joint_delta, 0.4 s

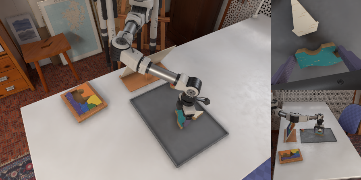R joints 44 93 -101 89 -87 80 -30, 799 -3 32, 0 0 -100, 96 -27 0, 97. Torso joints 576. Base. Camera 1191 -417 852, -60 24 -77, 38 93 -1

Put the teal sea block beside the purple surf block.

R501500499502499499501460 B500500500
